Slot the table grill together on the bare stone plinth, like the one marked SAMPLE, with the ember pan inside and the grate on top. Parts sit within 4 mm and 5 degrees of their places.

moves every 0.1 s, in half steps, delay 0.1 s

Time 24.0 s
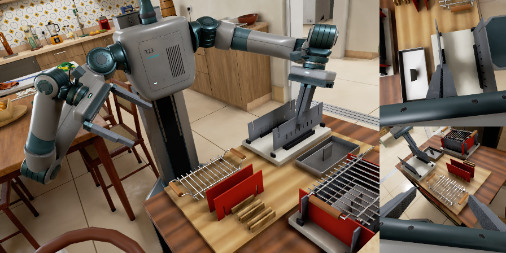C529 R449584413578563494466534412128e349610425 L568618435467592480448500585003e607587525

L499518502
L499520502
L499518502
L499518502
L499516502502500496500
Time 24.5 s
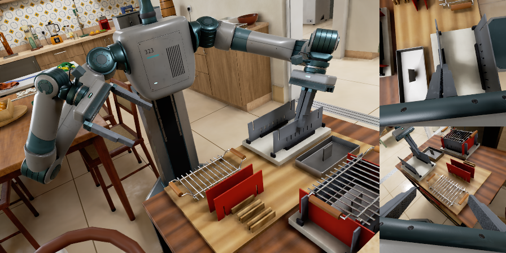C529 R450583413577563494466534412128e349610425 L568621435465591479448500585003e607589527

L497510501
L496506500
hold
hold
L497500501499500502521
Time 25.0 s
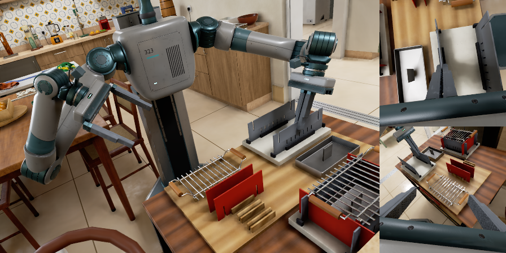C529 R449584413578563494466534412128e349610425 L568623435468593480448500586003e606589526

hold
L497498501
L499492502
L499472502
L499450502
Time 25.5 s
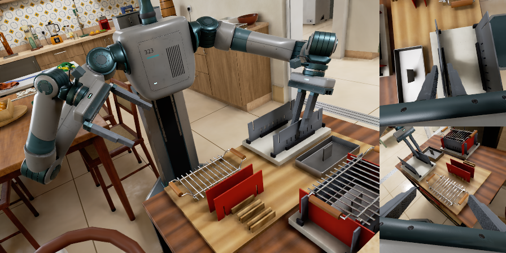C529 R449584413578563494466534412128e349610425 L568622434467592480448500586024e606589526

L493426497
L483414485
L462420467
L440438448
L419464427
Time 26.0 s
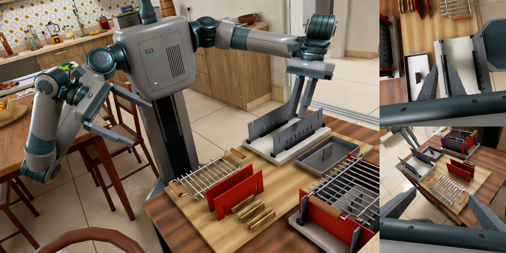C529 R449583413577563494466534412128e349610425 L563607430467592480448500586024e606583517

L405484411
L395496403
L390504400499500497500
L388504399499500497500
L388504399
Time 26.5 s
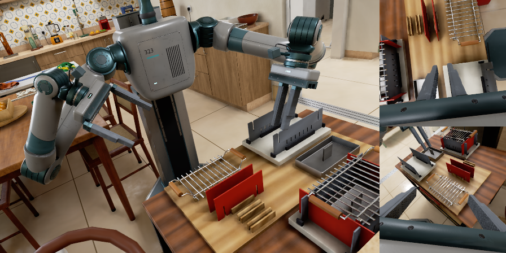C529 R449584413577563494466534412128e349610425 L543606411467593481448499586024e594582494

L389504397
L389506397
L391508398
L395514403499500497500
L406526414
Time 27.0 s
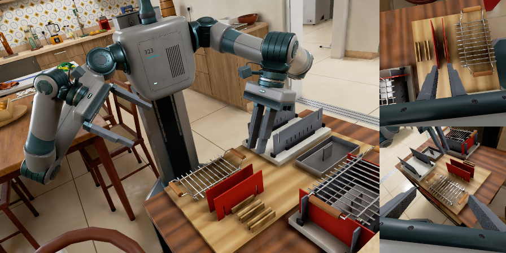C529 R449584413577563494466534412128e349610425 L521608390468593482449499586024e576580473

L419536427
L441542446498498499500
L461538464
L480526482
hold
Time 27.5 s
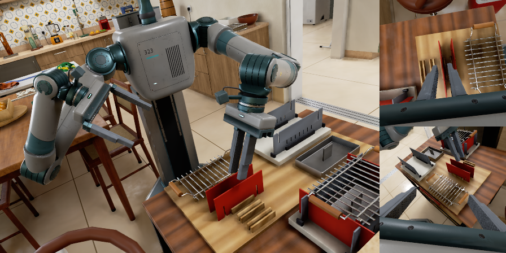C529 R449584413578563494466534412128e349610425 L509615379469593482448500586024e564580465

hold
hold
hold
L502512501
L504528502e501508503
L504548502
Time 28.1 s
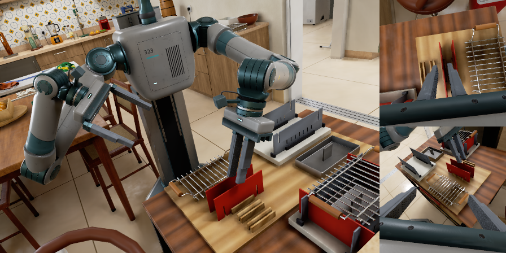C529 R449584413578563494466534412128e349610425 L508617378469593481448500585024e563582465

L504556502
L503554504
L503544504
L501526503
L501512503
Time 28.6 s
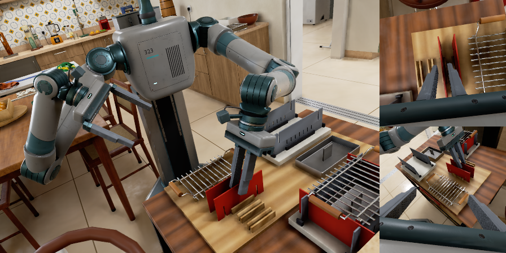C529 R449584413578563494466534412128e349610425 L509627378469593481448500585024e563586467

L501504503
L501500503500500500476
hold
hold
hold
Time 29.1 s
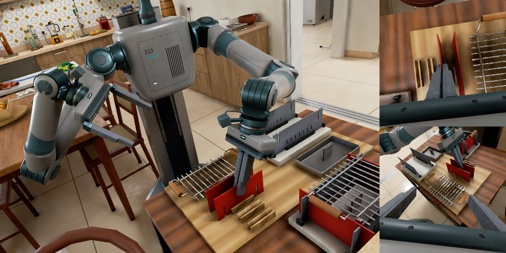C529 R449584413578563494466534412128e349610425 L509629378469593481448500585002e563587467

L501496503
L501482503
L501462503
L501430503500498500500
L501402503500496500500
L501378503500488500500
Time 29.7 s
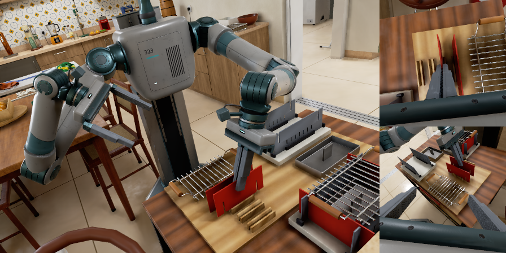C529 R449584413578563494466534412128e349610425 L509620378469593481447500585002e564583465

L504366506500480500500
L516374518500468500500
L530394534500458500500
L553426558500452500500
L569454579499450502500
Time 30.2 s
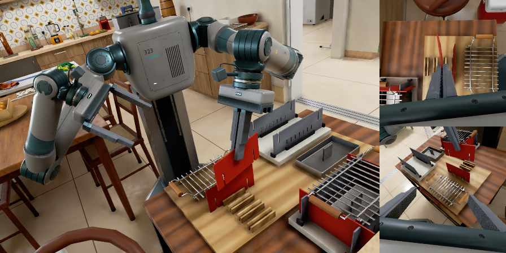C529 R449584413578563494466534412128e349610425 L513598382475593474430500571002e568573466

L584476594499450502500e588512572
L593490603500450500500e601498587
L597494609500450500500e600492593
L598498612502448501500e594492597
L598498612502448501500e591480602
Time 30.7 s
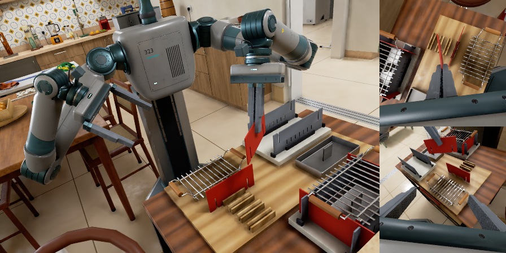C529 R449584413578563494466534412128e349610425 L531595402485593466409501542002e588573482

L598500612502448501500e585480606
L598498612502448501500e578480607
L598498612502448501500e572484611
L599498610502448501500e567470613
L599498610502448501500e563468620
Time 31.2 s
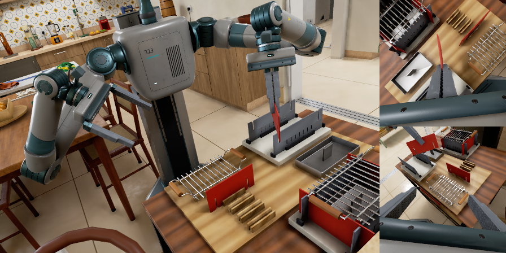C529 R449584413578563494466534412128e349610425 L550595423498593463400500507002e604569504

L598498612502448501500
L598500612502450501500
L598502612500450500500
L597504609500450500500
L589510603500450500500
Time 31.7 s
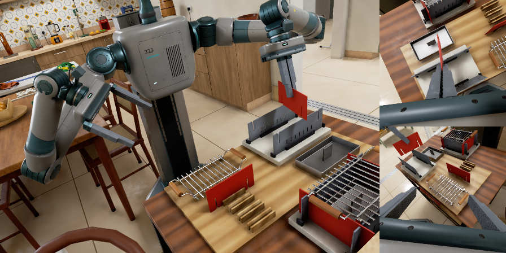C529 R449583413578563494466534412128e349610425 L570596445510593464404500472002e613565529

L579516592501454498500
L561522573503464499500
L544522552503474499500
L526514530500484500500
hold
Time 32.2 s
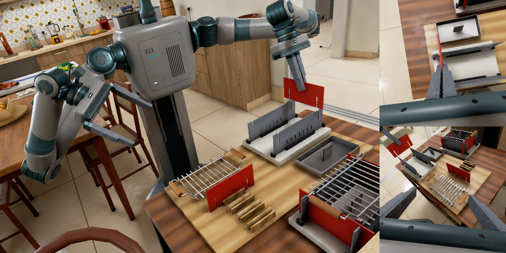C529 R450584413578563494466534412128e349610425 L582600459519593469414500449002e615565545

hold
hold
hold
L499502502
L499510502
L499518502
